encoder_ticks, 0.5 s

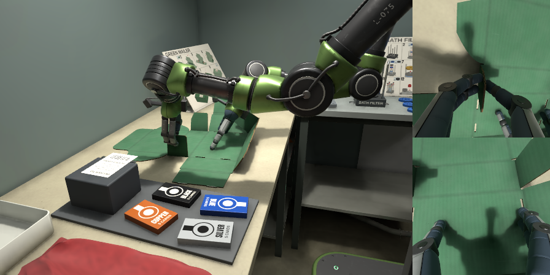R joints -18 6 97 33 -70 91, 582 -22 19, 48 0 -88, 6 -100 4, 126, tips 0 -74 146, 12 72 147, -12 73 146. L joints 0 31 69 47 -89 96, 680 124 58, 12 -12 -99, 6 -99 13, 2, tips 0 11 145, 12 -5 146, -12 -11 146. Torso joints 605. Base. Camera 294 880 393, 32 -87 -37, -94 -33 -4
1844,2117,3148,2420,1254,3083,126,0,-74,146,12,72,147,-12,73,146,2048,2402,2833,2578,1032,3138,2,0,11,145,12,-5,146,-12,-11,146,605,0,0,2048

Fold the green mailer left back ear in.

1843,2119,3119,2423,1261,3068,114,0,-67,147,12,72,147,-12,43,152,2047,2408,2822,2567,1029,3136,0,0,-11,133,12,13,136,-12,9,138,604,0,0,2048
